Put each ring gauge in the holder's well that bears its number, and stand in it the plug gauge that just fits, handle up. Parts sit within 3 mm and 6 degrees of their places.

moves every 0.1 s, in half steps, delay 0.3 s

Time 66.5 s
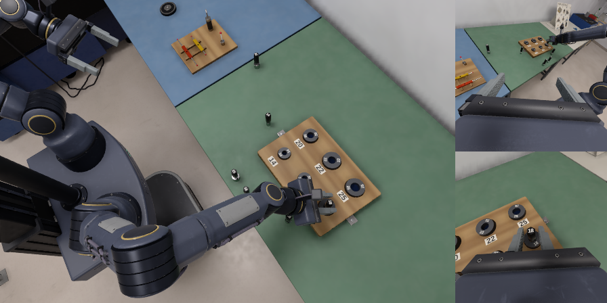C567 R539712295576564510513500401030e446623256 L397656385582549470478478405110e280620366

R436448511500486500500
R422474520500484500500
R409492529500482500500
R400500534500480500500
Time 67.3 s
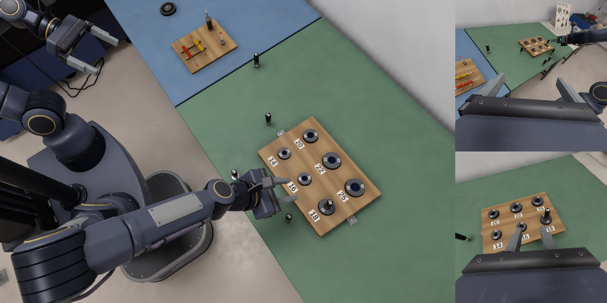C567 R510697302573564525533500406038e422608254 L397656385582549470478478405110e280620366

R398512538501480502500
R402520540500482500500
R418532539500486500500
R439542535501488502500
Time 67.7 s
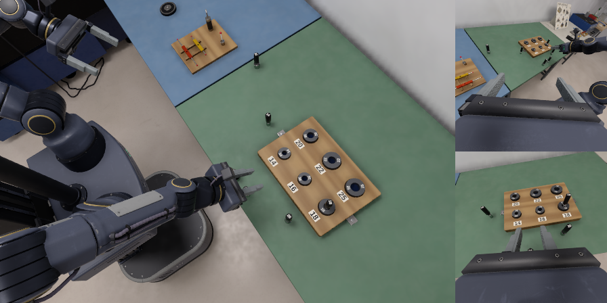C567 R485699312567564537548500412038e407604253 L397656385582549470478478405110e280620366

R467544526501492502500
R490540518500494500500
R499528510
R502512503
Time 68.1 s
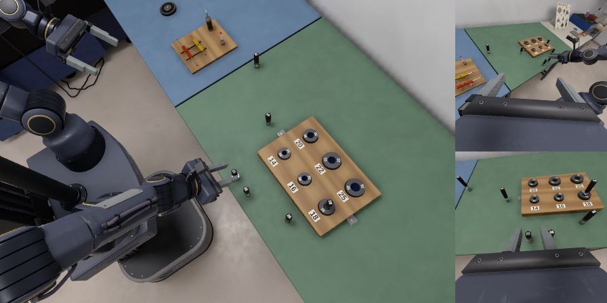C567 R472707319564564543556500417038e413606253 L397656385582549470478478405110e280620366

hold
hold
hold
hold
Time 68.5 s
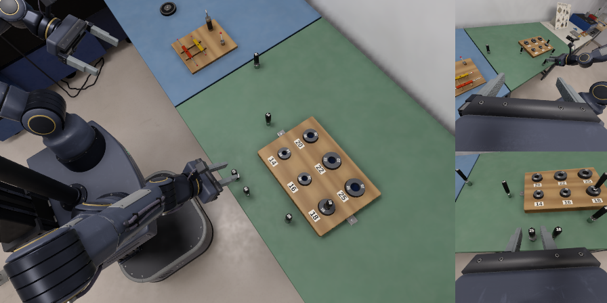C567 R472710320563564544557500418038e421608253 L397656385582549470478478405110e280620366

hold
hold
R502500499
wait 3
R504514502
R509530506500498500500
R514540510
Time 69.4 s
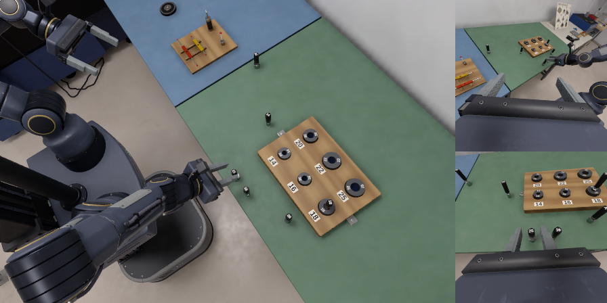C567 R473711320563564544557500418038e421608253 L397656385582549470478478405110e280620366

R514542510
R508534509
R506524506500500500462
R504510502
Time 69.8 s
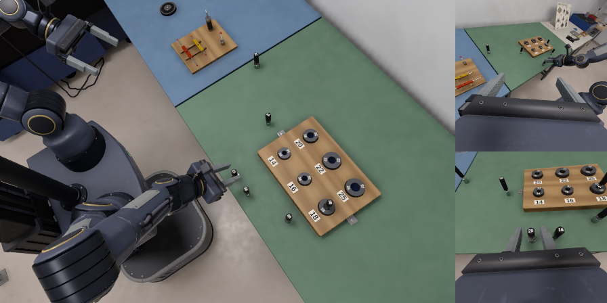C567 R475716321563564544557500418038e430613253 L397656385582549470478478405110e280620366

R500504500
hold
hold
hold
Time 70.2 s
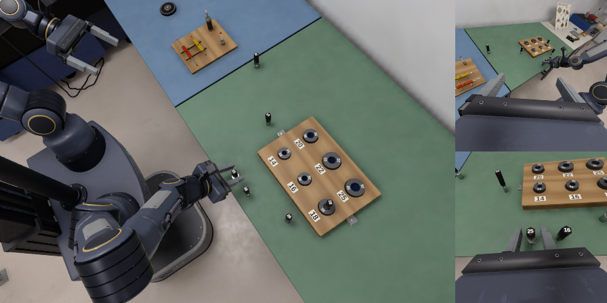C567 R476721323563564544558500418038e439619254 L397656385582549470478478405110e280620366

hold
hold
hold
R502478499
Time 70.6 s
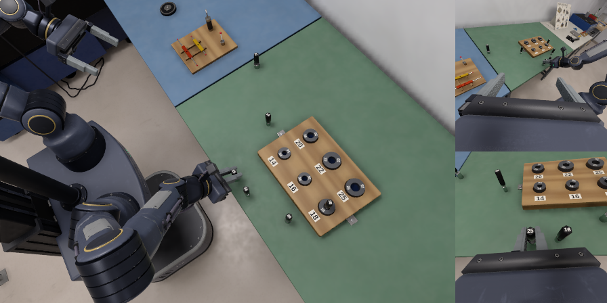C567 R476722323563564544558500418016e439619253 L397656385582549470478478405110e280620366

R509456499500502500500
R527440497500508500500
R549436492500512500500
R575442487500516500500
R597452484500518500500
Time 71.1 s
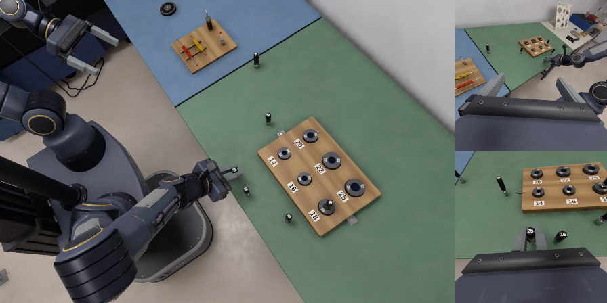C567 R478716322563564543557500418016e434615253 L397656385582549470478478405110e280620366

R606468483500522500500
R612478482501524497500
R614486481501526497500
R613492479500526500500
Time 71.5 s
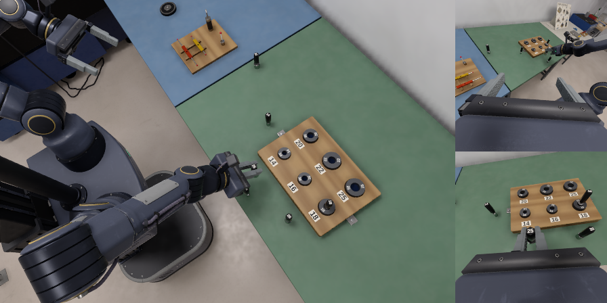C567 R498704319568565534544500410016e426610256 L397656385582549470478478405110e280620366

R611496480500526500500e554528524
R611498480499526498500
R601502479499522498500
R584502483499518498500
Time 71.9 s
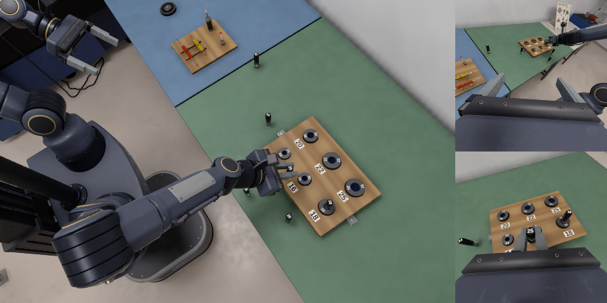C567 R519703316573564523529501404016e433612260 L397656385582549470478478405110e280620366

R563502487500514500500
R542500492500510500500
R520500494
R505500497
